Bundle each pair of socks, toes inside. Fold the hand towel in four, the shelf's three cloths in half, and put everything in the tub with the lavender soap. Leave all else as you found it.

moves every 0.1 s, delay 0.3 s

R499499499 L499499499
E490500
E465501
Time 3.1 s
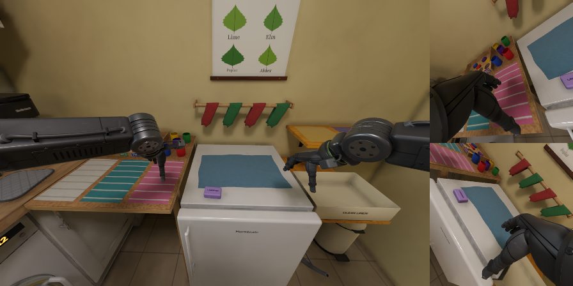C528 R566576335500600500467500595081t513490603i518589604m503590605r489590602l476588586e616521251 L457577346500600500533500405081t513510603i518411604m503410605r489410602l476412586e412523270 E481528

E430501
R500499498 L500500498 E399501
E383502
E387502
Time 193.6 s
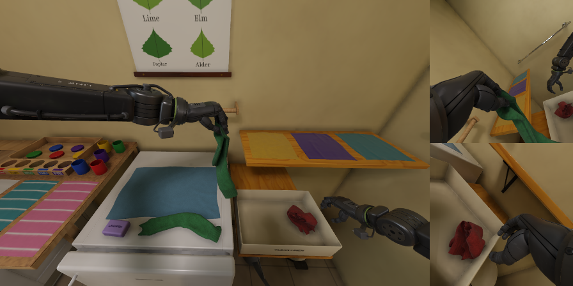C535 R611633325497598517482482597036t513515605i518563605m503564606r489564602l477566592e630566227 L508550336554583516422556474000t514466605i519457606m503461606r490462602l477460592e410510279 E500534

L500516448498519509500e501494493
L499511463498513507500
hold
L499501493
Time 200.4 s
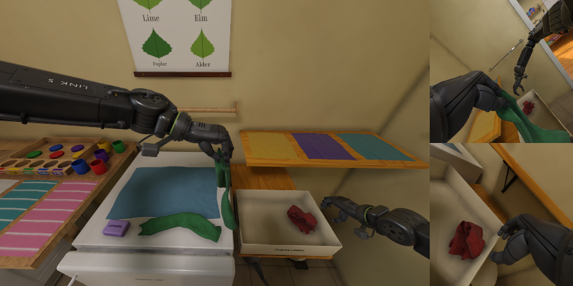C535 R611633325497598517482482597036t513515605i518563605m503564606r489564602l477566592e630566227 L508557315542591500409542500000t514465605i519457606m503461606r490462602l477460592e412504275 E500534

hold
L498500500500505500500
L498501501500510500500
L496503502500514500500e502513516
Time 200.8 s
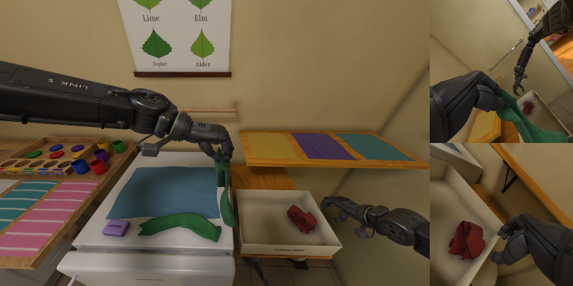C535 R611633325497598517482482597036t513515605i518563605m503564606r489564602l477566592e630566227 L508557315542591500409542500000t514465605i519457606m503461606r490462602l477460592e412504275 E500534

L495505503500515499500e500518519
L493507502500515499500e499519518
L492509502501515499500
L491510501501515500500
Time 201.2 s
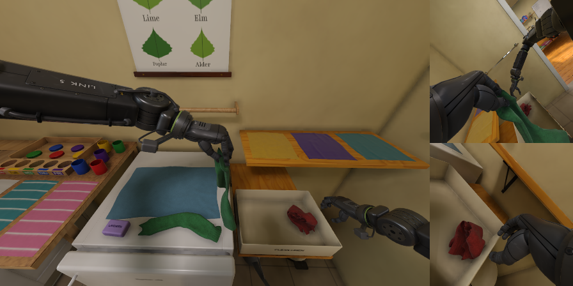C535 R611633325497598517482482597036t513515605i518563605m503564606r489564602l477566592e630566227 L507558315542591494410542512000t514465605i519457606m503461606r490462602l477460592e413508279 E500534

L490512501500514500500
L487516500500510500500e496516511
L482520499e487520507
L477525499e480523504
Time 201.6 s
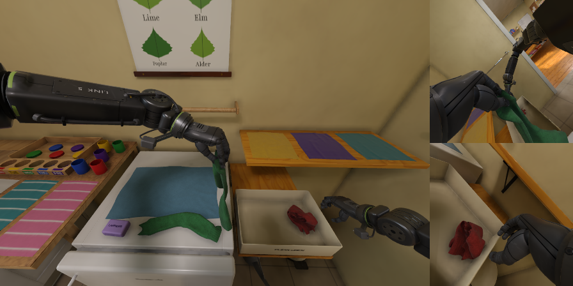C535 R611632325497598518482482597036t513515605i518563605m503564606r489564602l477566592e630566227 L505560316541590488413543526000t514465605i519457606m503461606r490462602l477460592e413512283 E500534

L474528499500500500500e476526501
L473529499500499500500e476525499
L474529499500497500500
L474527498500496499500e477523494
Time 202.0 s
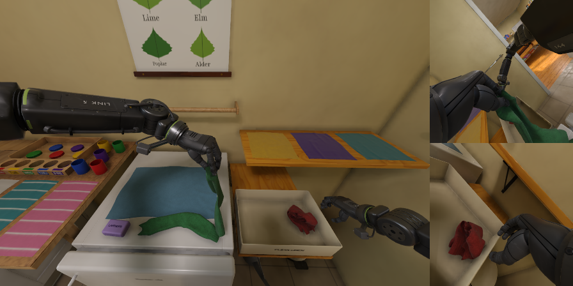C535 R611633325497598518482482597036t513515605i518563605m503564606r489564602l477566592e630566227 L499568316540590486415543531000t514465605i519457606m503461606r490462602l477460592e410518286 E500534

L475527498500496499500e476525492
L474527498499496499500
L474527499499496499500e479526491
L474526499500496498500e479526489
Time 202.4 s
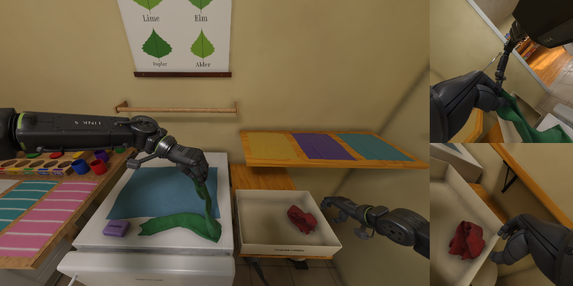C535 R611633325497598517482482597036t513515605i518563605m503564606r489564602l477566592e630566227 L491578316542590487415544528000t514465605i519457606m503461606r490462602l477460592e402526285 E500534

L474526498500496498500e480525488
L474526498500496498500e481524487
L474527498499496499500e482526487
L474527498500496499500
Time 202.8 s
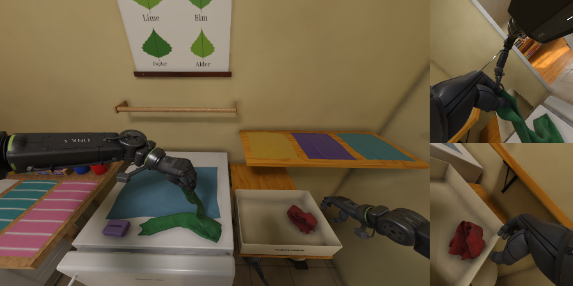C535 R611633325497598517482482597036t513515605i518563605m503564606r489564602l477566592e630566227 L483586316544589488414546524000t514465605i519457606m503461606r490462602l477460592e394535282 E500534

L474527498500495499500
L475527498500495498500
L475527498500495498500
L475528498499496498500e489523487
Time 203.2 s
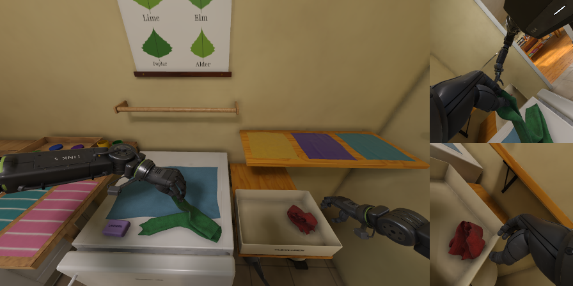C535 R611633325497598517482482597036t513515605i518563605m503564606r489564602l477566592e630566227 L475596316546588490414547519000t514465605i519457606m503461606r490462602l477460592e388543277 E500534

L475528498499496498500
L475528498500495498500
L475528498500495498500
L476527498500495498500
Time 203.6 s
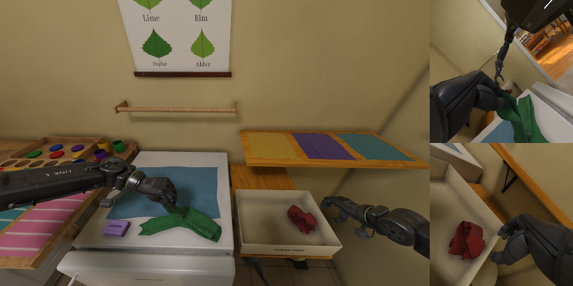C535 R611633325497598517482482597036t513515605i518563605m503564606r489564602l477566592e630566227 L467605315549587492414550514000t514465605i519457606m503461606r490462602l477460592e383550272 E500534

L476527498500495498500
L475527497500495498500
L475527497500495498500
L475527497500496497500
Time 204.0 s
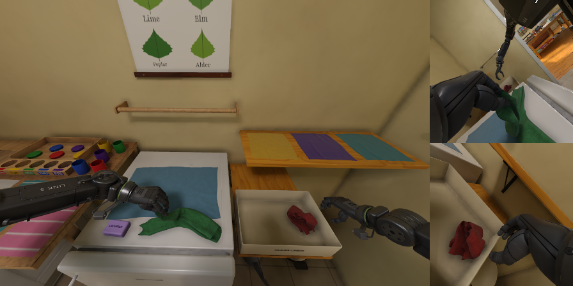C535 R611633325497598517482482597036t513515605i518563605m503564606r489564602l477566592e630566228 L459615315552585495415552509000t514465605i519457606m503461606r490462602l477460592e381557268 E500534

L474527497500495497500
L474527497500495496500
L475525497500495497500
L482517497
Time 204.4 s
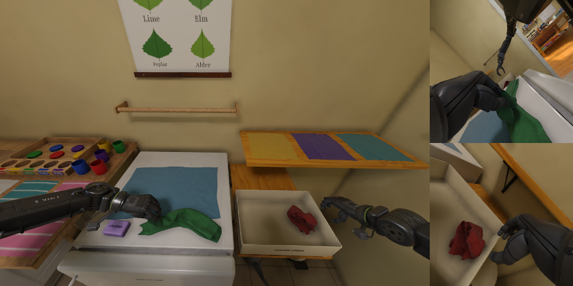C535 R611633325497598517482482597036t513515605i518563605m503564606r489564602l477566592e630566228 L451624315554584497416555504000t514465605i519457606m503461606r490462602l477460592e379561265 E500534

L490509498500498499500
hold
hold
hold
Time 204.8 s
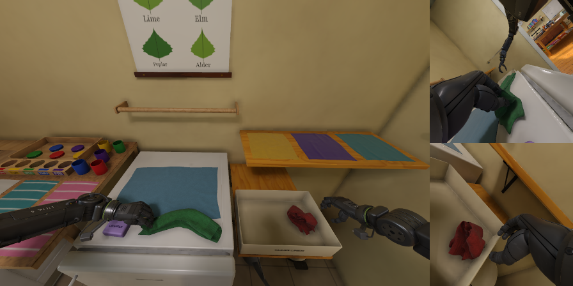C535 R611633325497598517482482597036t513515605i518563605m503564606r489564602l477566592e631566228 L443632314558582500418558500000t514465605i519457606m503461606r490462602l477460592e379565263 E500534

hold
hold
L500499500
L501500500
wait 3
Lt505460473i496525486m502512492
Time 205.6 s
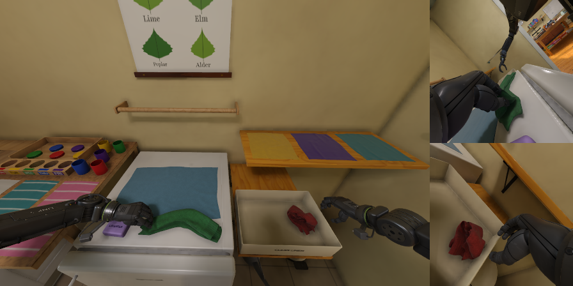C535 R611633325497598517482482597036t513515605i518563605m503564606r489564602l477566592e631566228 L443632314558582500418558500000t514465605i519457606m503461606r490462602l477460592e378565263 E500534

Lt503471483i497516492m501505495r499494501l499495501
Lt500495496i499498499m500488501r499488501l498486501
Lt499514500i499486501m500482500r500480501l500482500
Lt499517500i499483500m501485500r500486500
Lt500519501i499484499m501487499r501492499
Lt500509500i500493499m500494499r500495499l501495499
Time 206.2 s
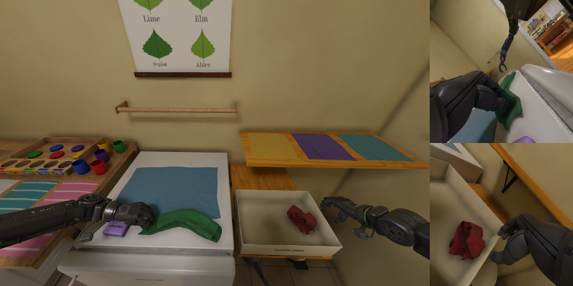C535 R611633325497598517482482597036t513515605i518563605m503564606r489564602l477566592e631566228 L443632314558582500418558500000t514465604i519456606m503458606r489457602l476455593e379565263 E500534

Lt500502500i500499500
Li500502500r500497500
Ll500499500
hold
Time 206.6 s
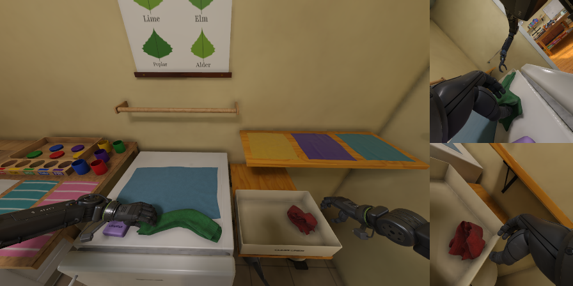C535 R611633325497598517482482597036t513515605i518563605m503564606r489564602l477566592e631566228 L443632314558582500418558500030t513482604i518439605m503440605r489442602l477440592e379565263 E500534

hold
L494495499500500501500
L488492499500500503500i500499500
L485489499500500505500
L487488499500499508500t500501500m500499500r500499500l500499500
L490486498499497512500i500499500
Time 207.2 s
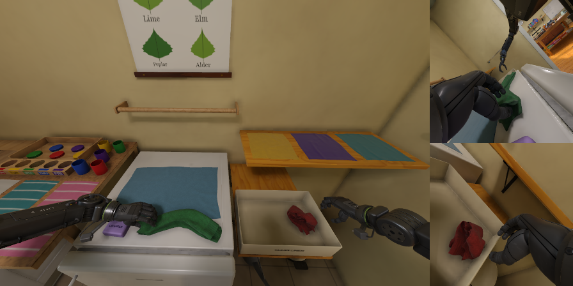C535 R611633325497598517482482597036t513515605i518563605m503564606r489564602l477566592e631566228 L443632314557582500418557500028t513481605i518441605m503440605r489440602l477438592e378565263 E500534

L493485498499495515500t500502500i500499500m500499500r500498500l500498500
L495486497499493517500i500499500
L497489497499493517500i500499500m500499500e494495480
L500493497499493518500r500499500l500499500
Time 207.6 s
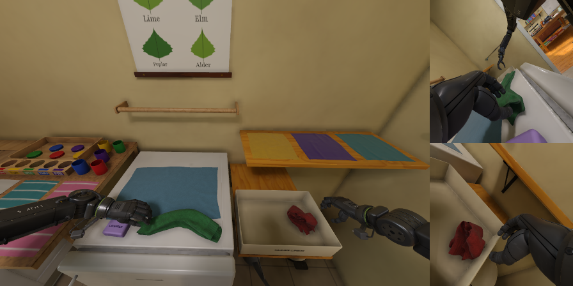C535 R611633325497598517482482597036t513515605i518563605m503564606r489564602l477566592e631566228 L438628314550586500414550499030t513482605i518440605m503439605r489439602l477438592e377562258 E500534

L502497497498494518500i500499500
L505500497498494518500
L507503498497494518500t500501500i500499500m500499500r500499500l500499500
L509506498497494518500
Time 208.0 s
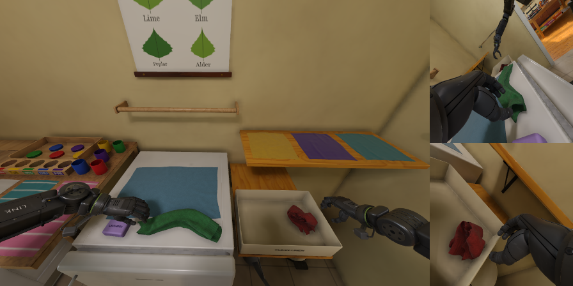C535 R611632325497598518482482597036t513515605i518563605m503564606r489564602l477566592e631566227 L437624313529596502405529490032t513483605i518438605m503438605r489438602l477436592e374558251 E500534

L510508498498494518500
L508506498499495513500e502498510
Le500501505
hold
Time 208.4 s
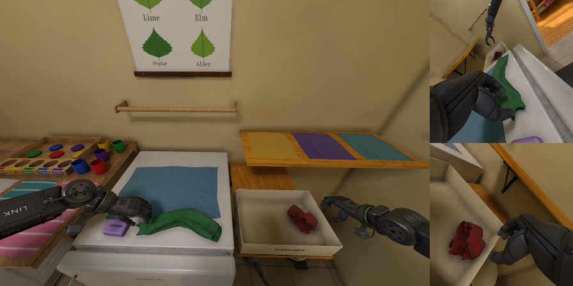C535 R611632325497598518482482597036t513515605i518563605m503564606r489564602l477566592e631566227 L438625313511599501402511484034t513484605i518438605m503437605r489437602l477435592e375557253 E500534

L499500499500500500500
L499500499
hold
L501501499
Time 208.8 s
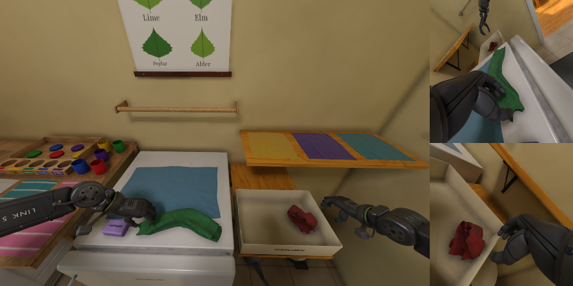C535 R611633325497598518482482597036t513515605i518563605m503564606r489564602l477566592e630566227 L440627313500600500402500479034t513484605i518437605m503437605r489437602l477435592e375557255 E500534

L503504500
L505507501t500499500i500501500m500501500r500501500l500501500
L506508502
L505509501
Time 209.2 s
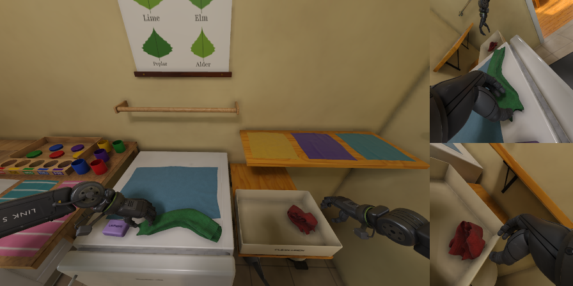C535 R611633325497598517482482597036t513515605i518563605m503564606r489564602l477566592e631566227 L440627313500600500402500479034t513484605i518437605m503437605r489437602l477435592e375557255 E500534

L504509501
L502510500500500499500
L501510500
L500510499
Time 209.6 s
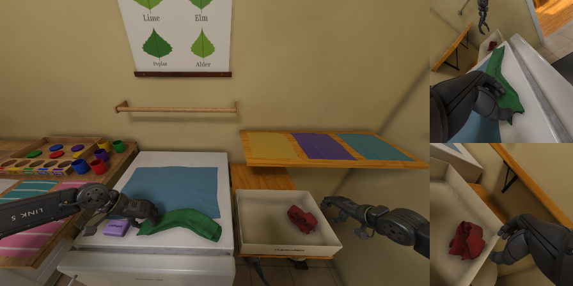C535 R611633325497598517482482597036t513515605i518563605m503564606r489564602l477566592e631566227 L441630313500600500402500480032t513483605i518438605m503438605r489438602l477436592e376557258 E500534

L500510499
L500508499
hold
hold
